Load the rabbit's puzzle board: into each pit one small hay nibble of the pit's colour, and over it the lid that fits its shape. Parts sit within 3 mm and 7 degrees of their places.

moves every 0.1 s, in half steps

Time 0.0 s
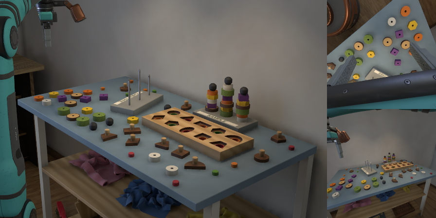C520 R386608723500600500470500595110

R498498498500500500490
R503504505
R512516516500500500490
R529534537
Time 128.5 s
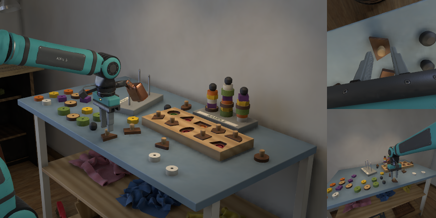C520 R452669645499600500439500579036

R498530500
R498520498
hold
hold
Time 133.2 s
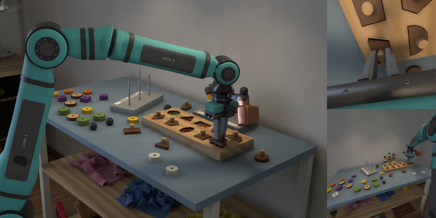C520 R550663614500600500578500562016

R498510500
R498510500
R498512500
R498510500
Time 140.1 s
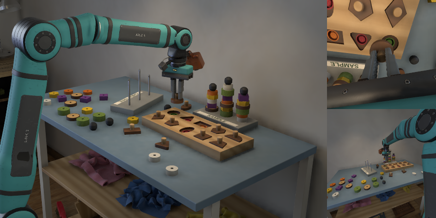C520 R516652684500600499411501546017

R477562543
R489542519502494500500
R495522505
hold
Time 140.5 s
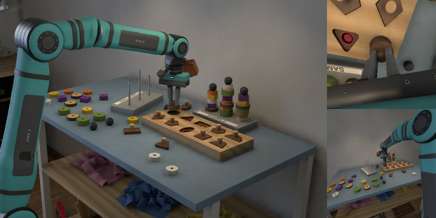C520 R514660688500600500409500541017

hold
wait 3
R501496496
R501496494
hold
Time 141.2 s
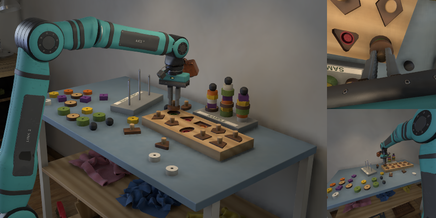C520 R514660688500600500409500541017

hold
hold
R498498498
R497502495
R497506493
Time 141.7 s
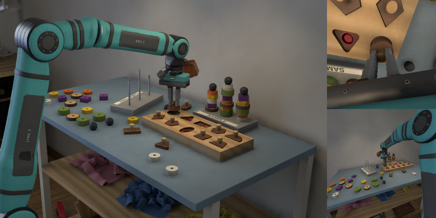C520 R514660688500600500409500541017

R499510494
R499510496
R498512498
R498512498
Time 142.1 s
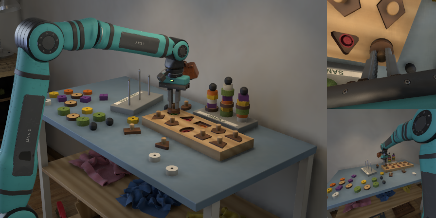C520 R514663687500600500409500541017

R498512498
R498510498
R498510498
R498510498
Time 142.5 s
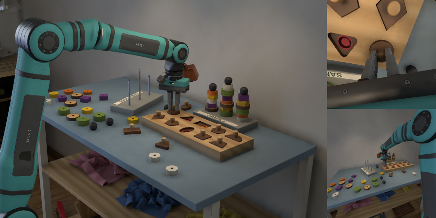C520 R514665687500600500409500541017

hold
R500502498
hold
hold
R498498498500502498513
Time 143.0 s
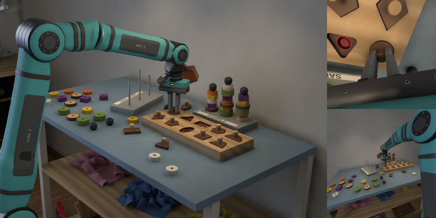C520 R514666687500600500409500541017

hold
hold
R498498498500500500500
R500490500
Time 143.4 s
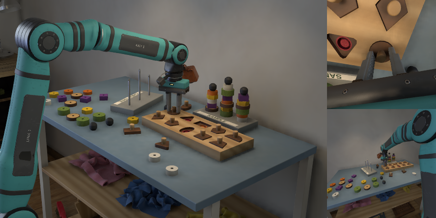C520 R514666687501600500409501542030

R500474500500498500500
R503454509500492500500
R507436521500478500500
R514434539500466500506
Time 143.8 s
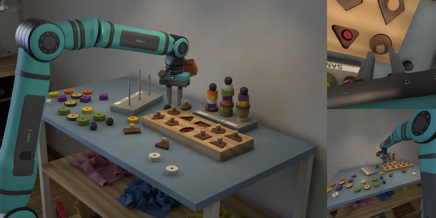C520 R514658690501600500406501535031

R522444556500458500500
R526460569500456500500
R529474575500456500500
R530486580502456500500
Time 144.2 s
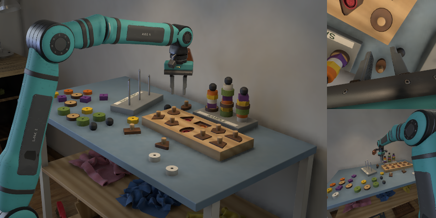C520 R519652702501600499400501509036

R532496582502456500500
R532506580502458500500
R532516578500458500500
R529530571500458500500
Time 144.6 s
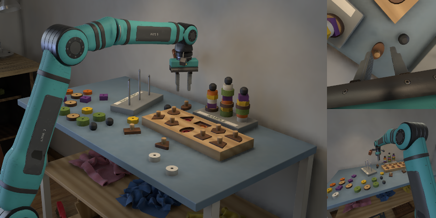C520 R525654717500600500401500483036

R527544561500458500500
R522552544502464500500
R512548524502474500500
R504534511
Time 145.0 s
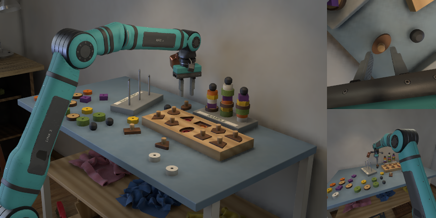C520 R528663724500600500407500463036

R502516502500494498500
hold
R498498498
hold
hold
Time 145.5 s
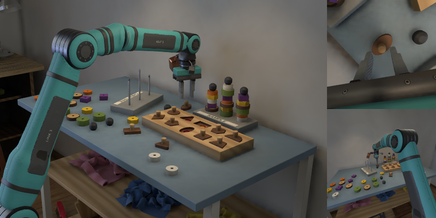C520 R528664725501600500407501462036

R498510498500500502500
R498524498
R498536498
R498538498
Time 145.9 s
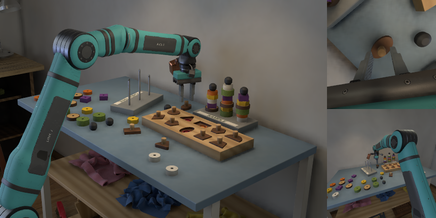C520 R528669725500600500407500462036

R498528498
R498520498
hold
hold
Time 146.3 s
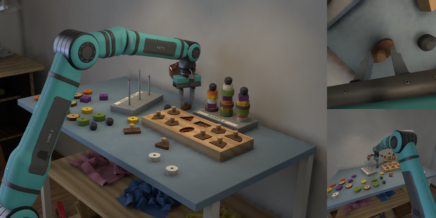C520 R528673725500600500407500462036

hold
R498498498500500500475
hold
hold
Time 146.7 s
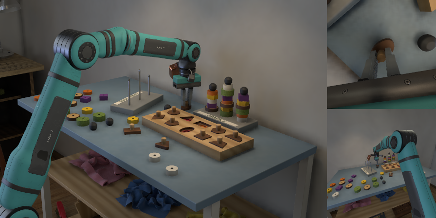C520 R528673724500600500407500462016

hold
R498494498
R499476496
R498454490
R495428469500502500500
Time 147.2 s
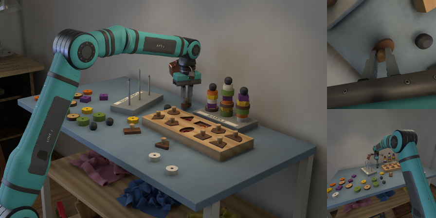C520 R528669724500600500407500462016

R491416442500506500500
R490418409500510500500
R490434385500514500500
R492454369500516500500
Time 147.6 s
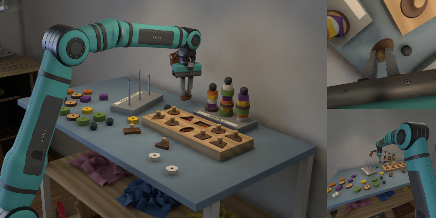C520 R527656708500600500405500468016

R493468363500518500500
R494480359500518500500
R494486359500518500500
R494494357498516500500
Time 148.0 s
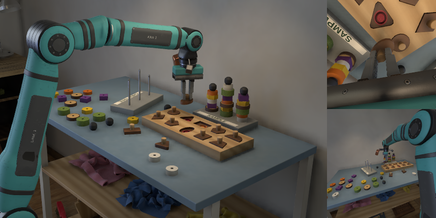C520 R526653684500600501402500478016

R494500359498516500500
R494508359498516500500
R493512361500516500500
R492520367500514500500
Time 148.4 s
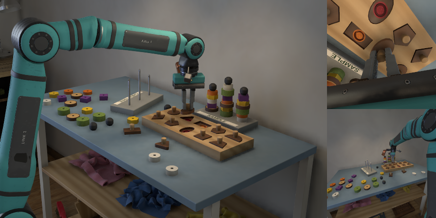C520 R526655660500600500401500488016

R490524381500510500500
R490526409
R491524438
R495516467
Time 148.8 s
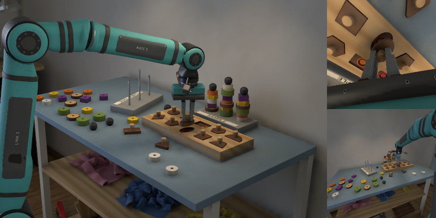C520 R524659645500600501400500491016

R498506488498500500500
R499500496
hold
hold
R498500500
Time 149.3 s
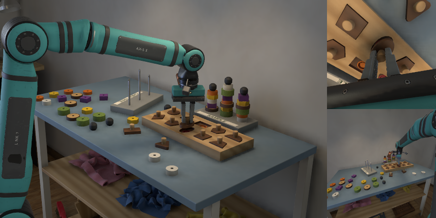C520 R524660644500600500400500491016

R498504500500500498500
R498508500
R498510500
R498512500
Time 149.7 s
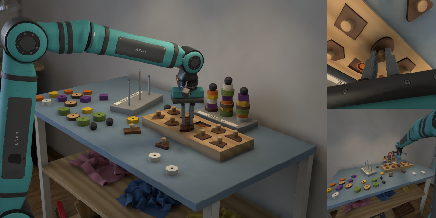C520 R524662644500600500400500491016

R500512500
R500512500
R498510500
R498510500
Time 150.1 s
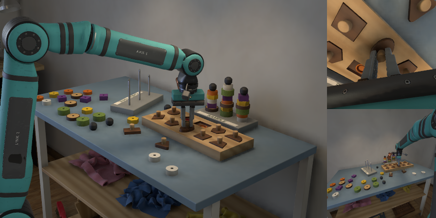C520 R524664644500600500400500491016

R498510500
R498510498
hold
hold
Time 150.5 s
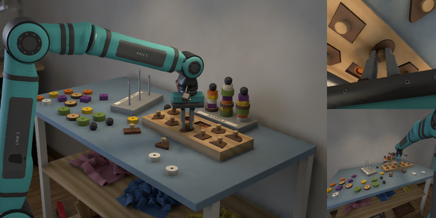C520 R524666644500600500400500491016

hold
R498498500500500500513
hold
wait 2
R498494500
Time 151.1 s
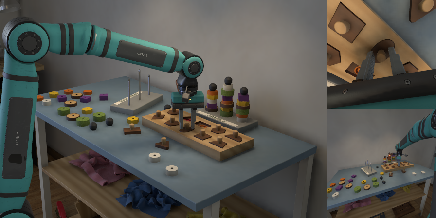C520 R524666644500600500400500491029

R498478498
R495460495
R482448485500496500500
R468450473500492500506
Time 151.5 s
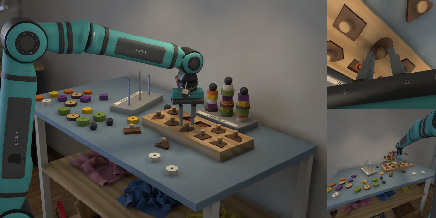C520 R524661643500600500400500491029

R444470455500486500500
R426496440500484500500
R417520432500484500500
R421532433500486500500
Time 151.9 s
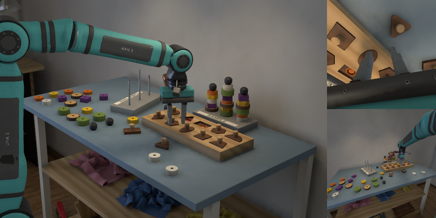C520 R513659634500600500402500482035

R438532446
R456524461
R475512480
hold
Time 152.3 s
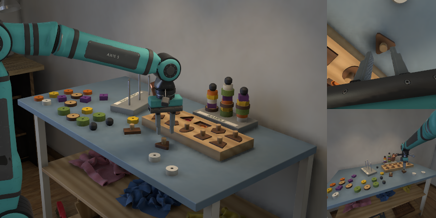C520 R504664627500600500402500478035

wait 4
R498498500
hold
hold
R496512501
R496526501
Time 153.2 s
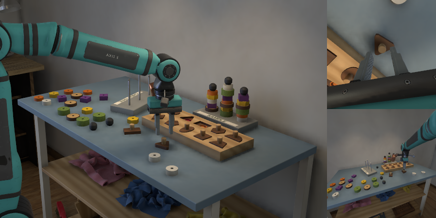C520 R504665626500600500402500478035

R496538501
R498538500
R498530500
R498520500
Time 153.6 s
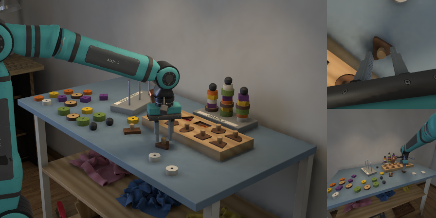C520 R503671627500600500402500478035

R498510500
hold
hold
R498498498500500500475
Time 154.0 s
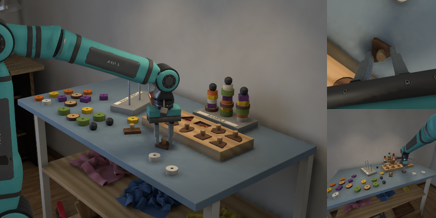C520 R503673627500600500402500478035

hold
hold
hold
R498494500
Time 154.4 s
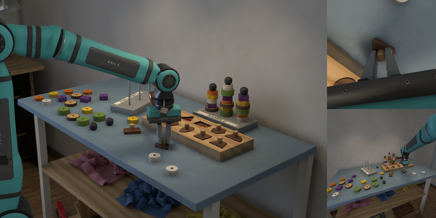C520 R503673626500600500402500478017

R500478502
R503458509500502500500
R512432526500508500500
R523416546500516500500
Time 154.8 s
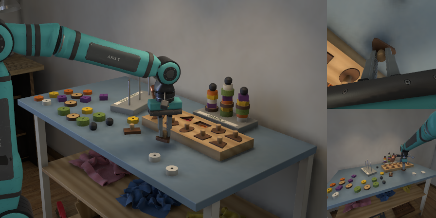C520 R505665629500600500402500481017

R538414571500522500500
R549426589500524500500
R555448604500524500500
R560468611500524498500
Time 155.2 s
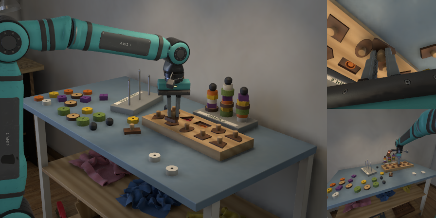C520 R513653645500600499400500495017

R561488615500524498500
R559504616500522498500
R554520608502516500500
R546532596
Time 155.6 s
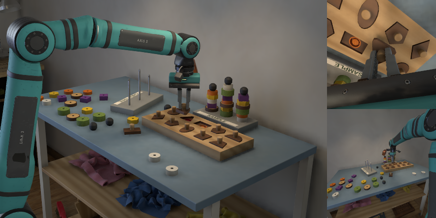C520 R523655665500600499400500507017

R532534570
R518532543
R507520521
hold
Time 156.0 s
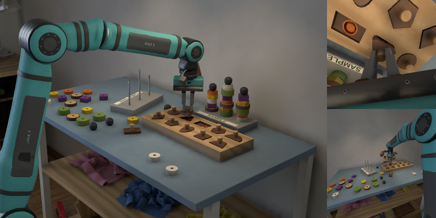C520 R526660673500600500400500508017

hold
hold
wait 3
R501496496
hold
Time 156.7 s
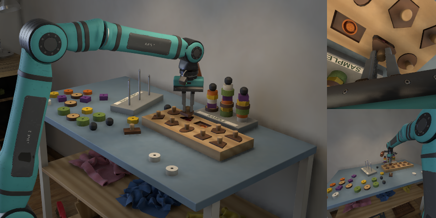C520 R527660673500600500400500508017

hold
R498498498
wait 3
R498502500
R498506500
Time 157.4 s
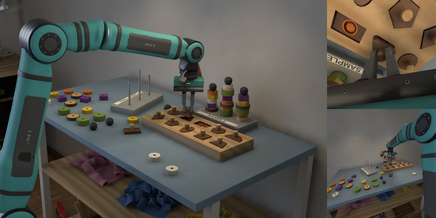C520 R527661673500600500400500508017

R498510500
R498510498
R498510498
R498510498
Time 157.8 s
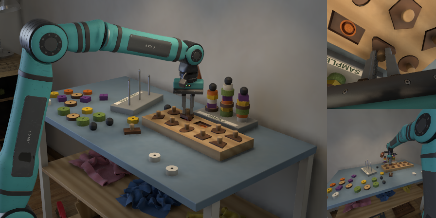C520 R526663673500600500400500508017

R498510498
R498512498
R498512498
R498510498
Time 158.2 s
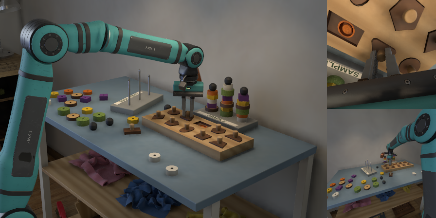C520 R526665673500600500400500508017

R498506498
hold
hold
R500498500500500500513
hold
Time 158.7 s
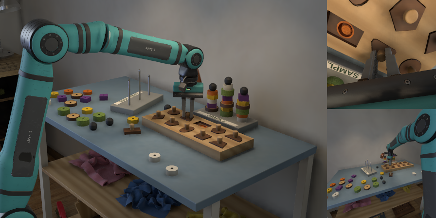C520 R526666673500600500400500508020

hold
R498498498
R496494497
R494478497
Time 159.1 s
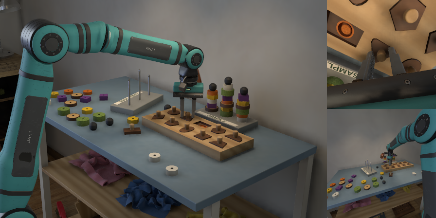C520 R526666673500600500400500508030

R490458496500502498500
R473442492500512498500
R450438486500524500506
R419450477500534500500
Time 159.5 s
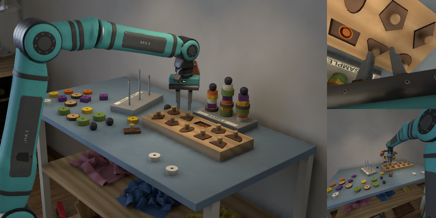C520 R521657671501600500401501517036

R393470471500540500500
R376494466500544500500
R370510464500546500500
R370522462500546500500
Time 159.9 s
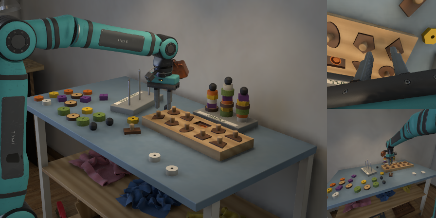C520 R500656665501600499409501542036

R372530462500546500500
R380534465500544502500
R391532469500540502500
R415526477500528502500
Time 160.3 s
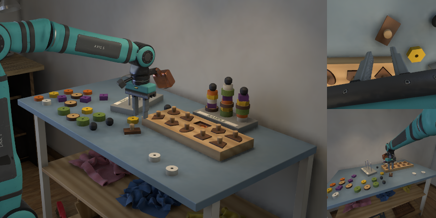C520 R480662660500600499423501564036

R438518482500516500500
R465510491
R484504496500502500500
hold
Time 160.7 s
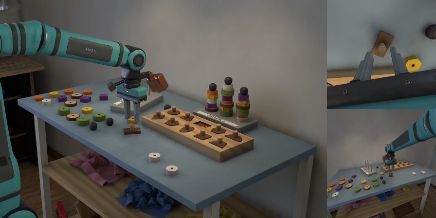C520 R474664658500600499426501568036

hold
hold
R498510500
R496524499502500500500
R496536499
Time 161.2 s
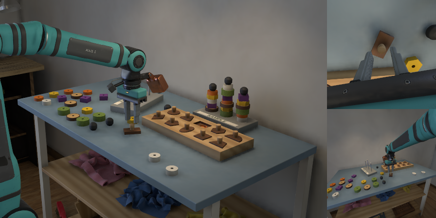C520 R474666658500600499426501568036

R496538497
R498530498
R498520498
R500510500
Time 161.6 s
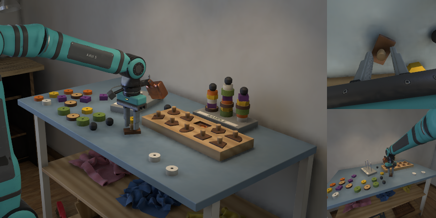C520 R474672658500600500426500568036

hold
hold
R498498498500500500475
hold
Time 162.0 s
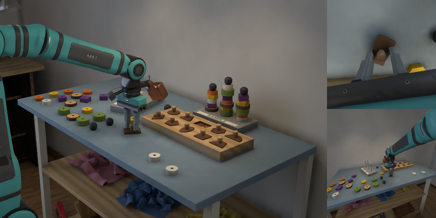C520 R474673658500600500426500568021

hold
hold
R498494500
R500478500500502500500
R506456499500506500500
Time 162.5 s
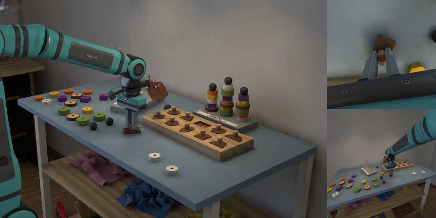C520 R474672658500600500426500568016

R525430498500518500500
R545416495500532500500
R568416494500544500500
R586426493500548500500
